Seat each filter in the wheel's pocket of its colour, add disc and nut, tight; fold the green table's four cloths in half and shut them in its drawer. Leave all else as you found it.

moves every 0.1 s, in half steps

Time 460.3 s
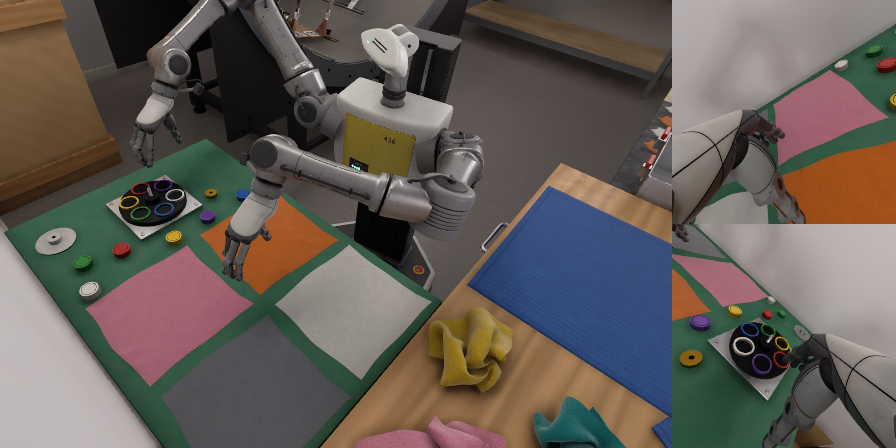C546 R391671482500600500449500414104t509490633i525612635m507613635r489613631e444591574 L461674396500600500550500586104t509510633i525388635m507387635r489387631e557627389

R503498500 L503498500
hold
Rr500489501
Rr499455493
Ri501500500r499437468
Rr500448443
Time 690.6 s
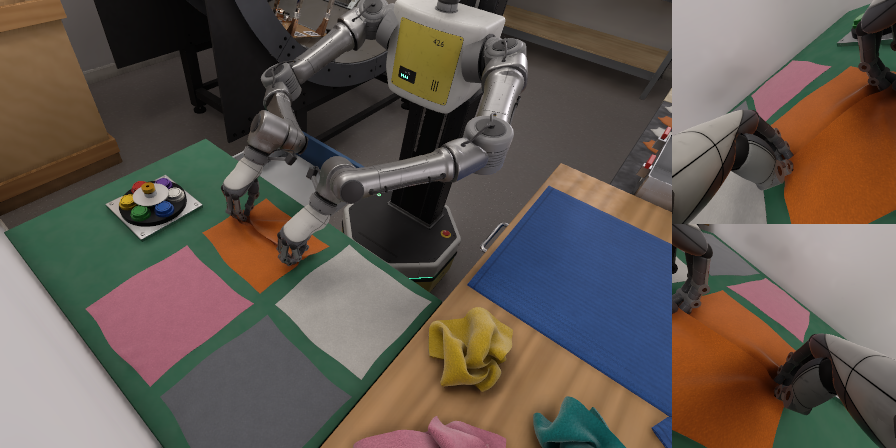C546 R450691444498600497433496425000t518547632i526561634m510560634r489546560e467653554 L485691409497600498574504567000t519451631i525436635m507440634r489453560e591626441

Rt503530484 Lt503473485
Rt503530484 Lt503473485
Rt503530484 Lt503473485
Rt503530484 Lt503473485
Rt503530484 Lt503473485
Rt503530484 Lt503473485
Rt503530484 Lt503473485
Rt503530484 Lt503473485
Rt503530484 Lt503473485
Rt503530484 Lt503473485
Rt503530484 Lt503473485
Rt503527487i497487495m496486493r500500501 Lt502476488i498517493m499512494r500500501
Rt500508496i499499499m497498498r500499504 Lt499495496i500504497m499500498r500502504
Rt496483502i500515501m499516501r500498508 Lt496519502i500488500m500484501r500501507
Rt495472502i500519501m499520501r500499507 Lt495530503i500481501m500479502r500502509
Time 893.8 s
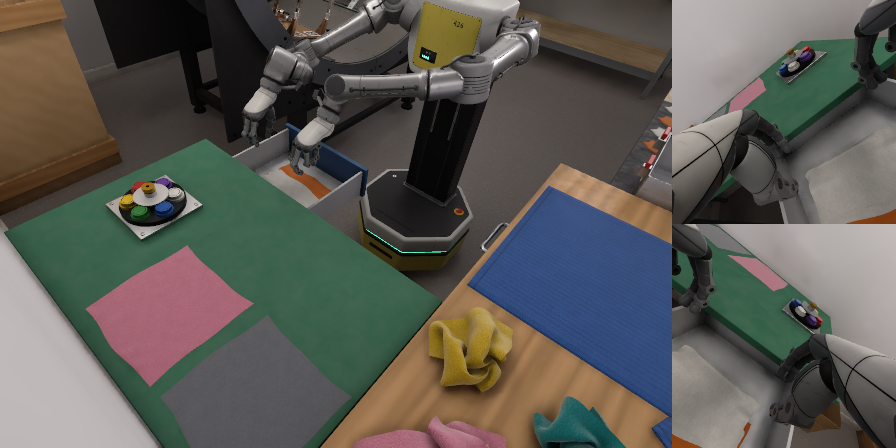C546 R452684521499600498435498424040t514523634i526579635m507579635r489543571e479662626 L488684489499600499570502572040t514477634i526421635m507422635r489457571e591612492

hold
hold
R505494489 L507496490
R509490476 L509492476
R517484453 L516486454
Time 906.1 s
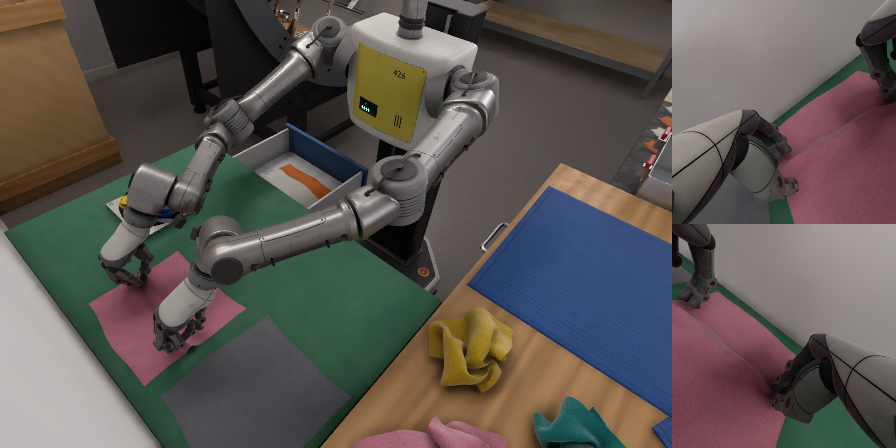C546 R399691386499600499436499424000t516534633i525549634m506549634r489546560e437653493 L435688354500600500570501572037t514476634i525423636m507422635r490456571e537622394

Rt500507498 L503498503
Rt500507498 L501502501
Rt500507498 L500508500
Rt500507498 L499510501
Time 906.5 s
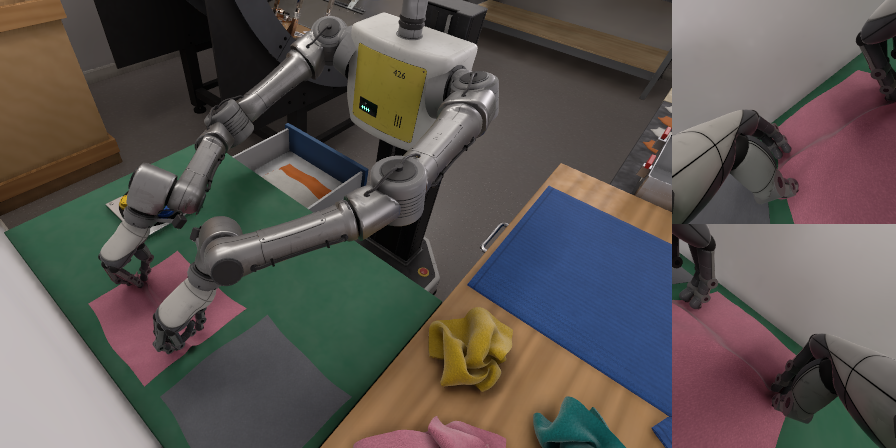C546 R399691386499600499436498424000t516534633i525549634m506549634r489546560e437653493 L435689354500600500570501572039t514477635i526422636m507422636r490456571e536622394

Rt500507498 L501510501
Rt500507498 L502508504
Rt500507499 L503508503
Rt500507499
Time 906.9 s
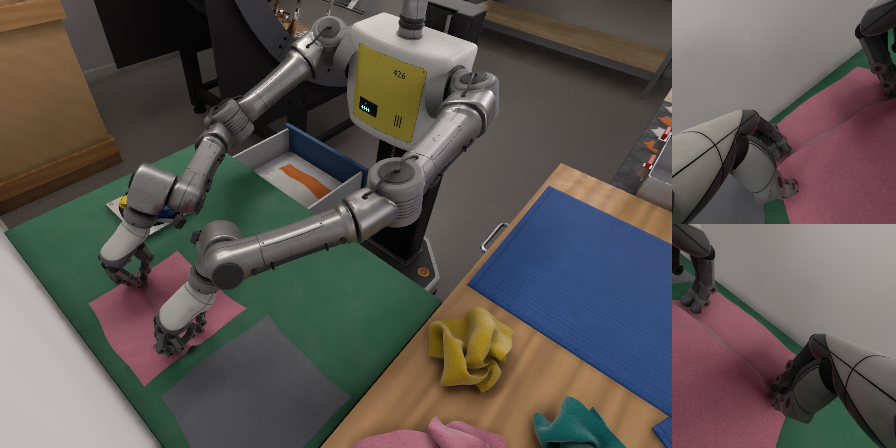C546 R399691386499600499436498424000t516534633i525549634m506549634r489546560e437653493 L435691354500600500570501572039t514477635i526422636m507422636r490456571e536624395

Rt500507498 L503502503
Rt500507498
Rt500507498
Rt500507498 L501502501
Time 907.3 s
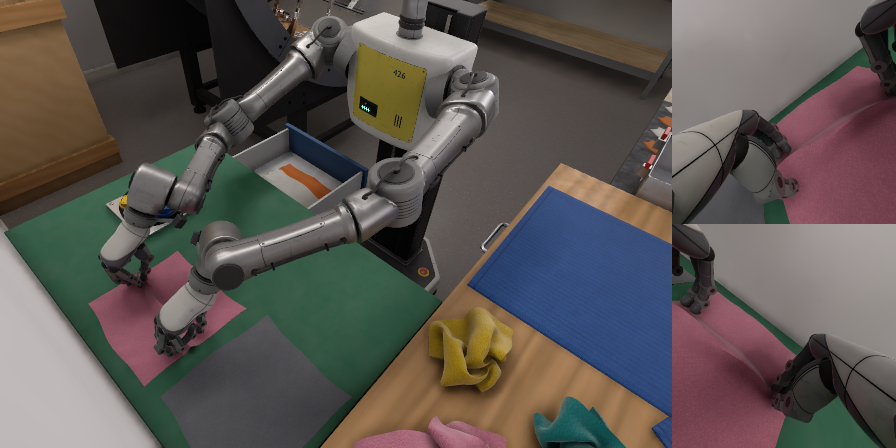C546 R399691386499600499436498424000t516534634i525549634m506549635r489546560e437653492 L435691354500600500570501572038t514476634i526422636m507422635r490456571e536624395

Rt500507498
Rt500507498 Lt500500499
Rt500507498
Rt500507498 L503502503t501497500i500502500m500502500
Rt500507498 L504502504t501496500i500506500m500505500
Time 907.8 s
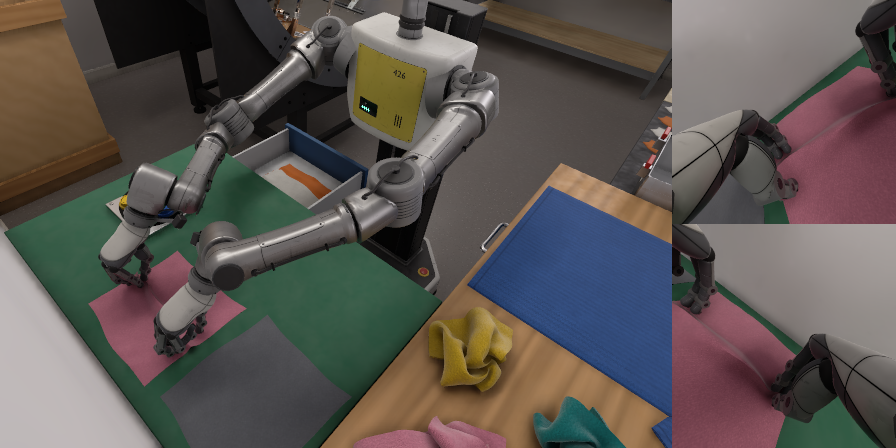C546 R399691386499600499436498424000t516534634i525549634m506549635r489546560e437653492 L434691354499600499570501572037t514476634i526422636m507422635r490456571e536624395

Rt500507498 L506502506
Rt500507498 L506502508t501496500i500507499m500505500
Rt500507498 L506502508i500502499m500505500
Rt500507498 L507502507t500497500m500505500
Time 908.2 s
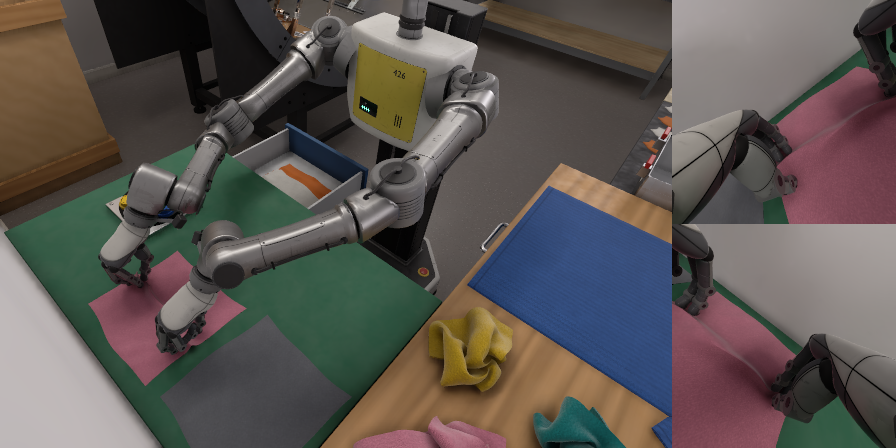C546 R399691386499600499436498424000t516534634i525549634m506549634r489546560e437653492 L435691354499600499570501572029t515472634i526425636m507428635r490456571e536623394

Rt500507498 L507502507t500497500m500505500
Rt500507498 L507502507t500497500m500501499
Rt500507498 L509502508t501497500
Rt500507498 Lt500497500
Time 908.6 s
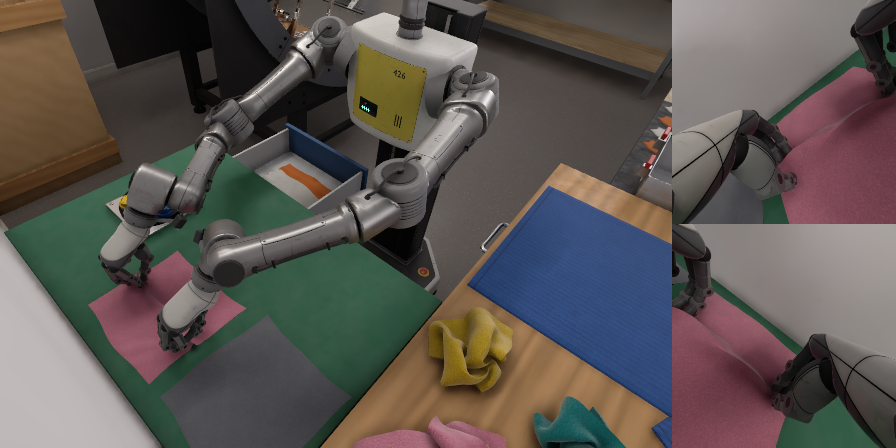C546 R399691386499600499436498424000t516534633i525549634m506549634r489546560e437653492 L435691355499600499570501572025t515468634i526425635m507429635r490456571e537623393

Rt500507498 L507500507t500498500
Rt500507498 Lt500498500m500499500
Rt500507498 L507500507t500498501i499500500
Rt500507498
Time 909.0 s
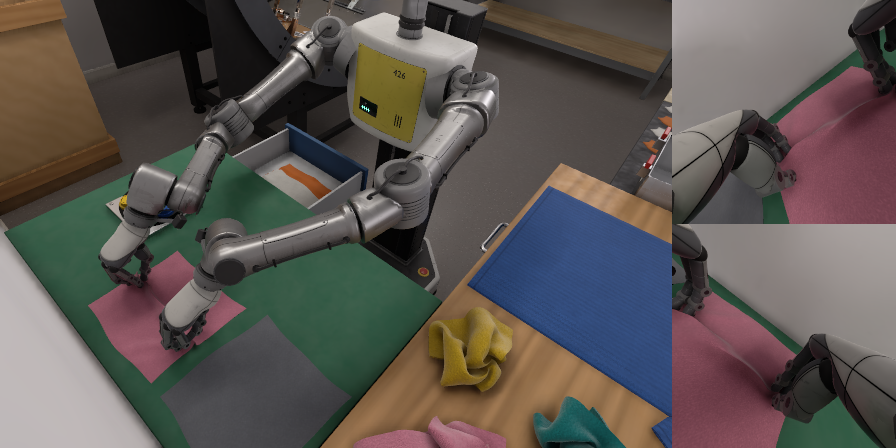C546 R399691386499600499436498424000t516534633i525549634m506549634r489546560e437653492 L436691356499600499570501572022t516464634i526423635m507428635r490456571e538623393

Rt500507498 L507502507500500500500t500498501
Rt500507499 L504502507t500497500
Rt500507499 L504502507t500497500
Rt500507498 L504502507t500497500
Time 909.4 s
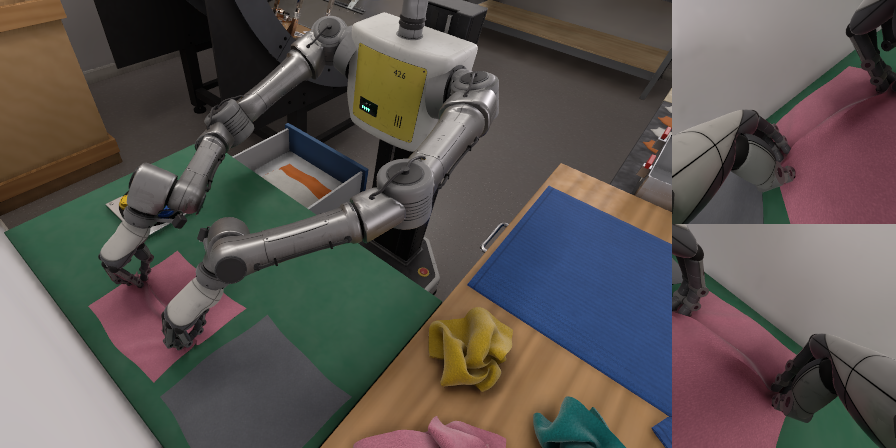C546 R399691386499600499436498424000t516534634i526549634m506549635r489546560e437653492 L437691356499600499570501572017t517459634i525424635m507428635r490456571e539622392

Rt500507498 L504502507
Rt500507498 Lt500498500
Rt500507498 Lt500498500
Rt500507498 Lt500498500
Rt500507498 L502502504t500497500
Rt500507498
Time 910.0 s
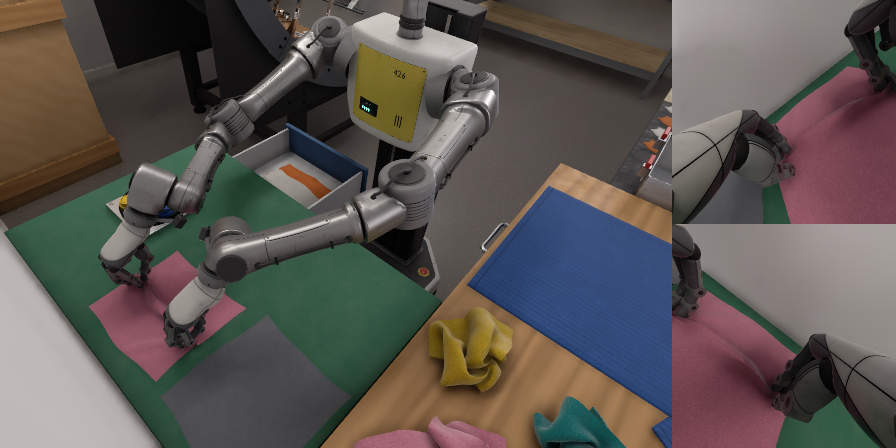C546 R399691386499600499436498424000t516534634i526549634m506549635r489546560e437653492 L438691357499600499570501572014t517456635i525424635m507428635r490456571e540622392

Rt500507498 Lt501497500
Rt500507498 Lt501496500
Rt500507498
Rt500507498
Rt500507498 Lt501493497i500503499m500503499r500500499
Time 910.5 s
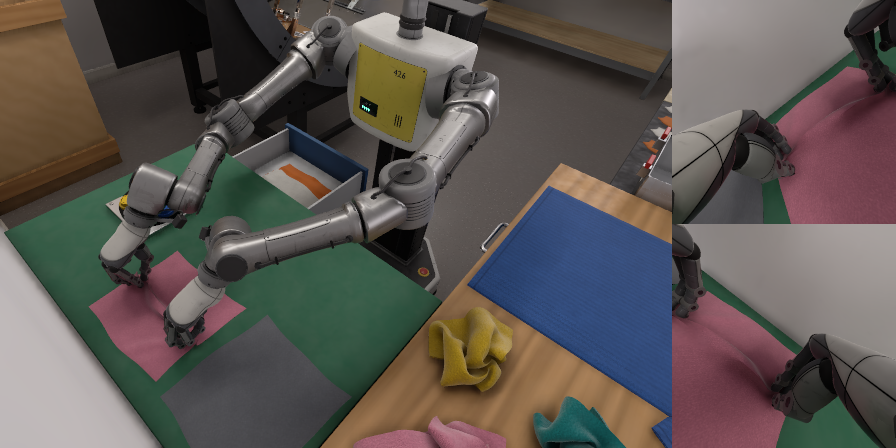C546 R399691386499600499436498424000t516534634i526549634m506549635r489546560e437653492 L438691357499600500570501572013t518455635i525424635m507428635r490456571e540622392

Rt500507498 L499502501t501488496i500506499m500505499r500500497
Rt500507498 L497502500t501487495i500507499m500506499
Rt500507498 Lt500491496r500500497
Rt500507498 L501500501t500494497r500500497
